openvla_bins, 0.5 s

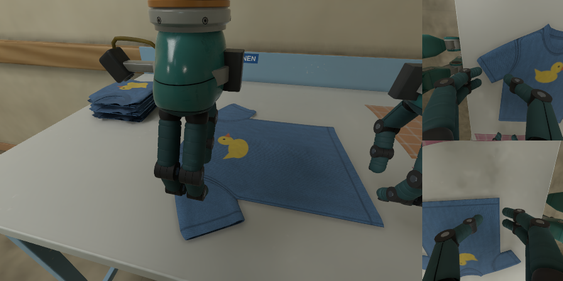R 223 45 241, 0 82 57, -24 56 -80, 33, tips 0 -26 146, 12 25 147, -12 25 147. L -15 33 232, 0 81 58, 24 -56 79, 38, tips 0 28 146, 12 -26 147, -12 -27 146. Base. Head 14 35. Camera 1054, 0 -81 -58

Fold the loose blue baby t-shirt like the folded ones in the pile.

128 146 141 128 128 128 69 128 128 128 128 128 128 128 128 128 126 153 141 128 128 128 78 128 128 128 128 128 128 128 128 128 128 128 128 128 128
